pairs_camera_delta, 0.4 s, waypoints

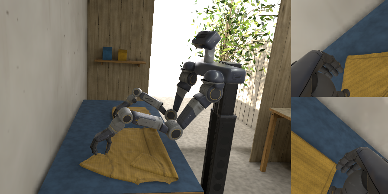R -187 165 1746, -8 97 25, -99 -4 -15, 38, tips 15 20 124, 21 73 126, 4 74 125, -13 74 122, -28 76 110. L -232 284 1229, -8 97 25, 99 5 14, 38, tips 15 -20 124, 21 -73 126, 4 -73 125, -12 -74 121, -28 -76 109. Base. Camera 1494, 7 -97 -25

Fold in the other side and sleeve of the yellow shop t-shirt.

R: position x=-44 y=+36 z=+5 rotation rx=-0.1 ry=+0.5 rz=-0.4 thumb thumb_x=+0 thumb_y=+0 thumb_z=+0 index index_x=+0 index_y=+0 index_z=+0 middle middle_x=+0 middle_y=+0 middle_z=+0 ring ring_x=+0 ring_y=+0 ring_z=+0 little little_x=+0 little_y=+0 little_z=+0 | L: position x=-69 y=+36 z=+22 rotation rx=+0.1 ry=+0.2 rz=-0.6 grip=+1 thumb thumb_x=+0 thumb_y=+1 thumb_z=+0 index index_x=+0 index_y=-1 index_z=+0 middle middle_x=+0 middle_y=-1 middle_z=+0 little little_x=+0 little_y=+1 little_z=+0
